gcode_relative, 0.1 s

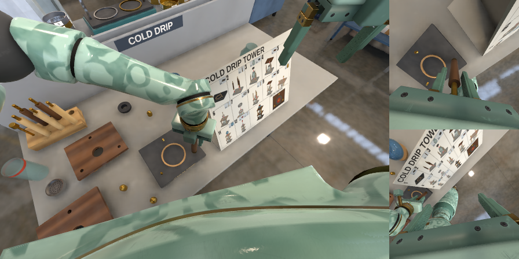R 350 -306 1100, 0 0 -100, -18 -98 0, 110. L 343 -61 841, -1 0 -100, -53 -85 0, 34. Base. Camera 152 -16 1294, 45 -11 -89, -24 -97 0

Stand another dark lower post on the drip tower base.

T2 G91 G1 X-0.3 Y0.1 Z4.8
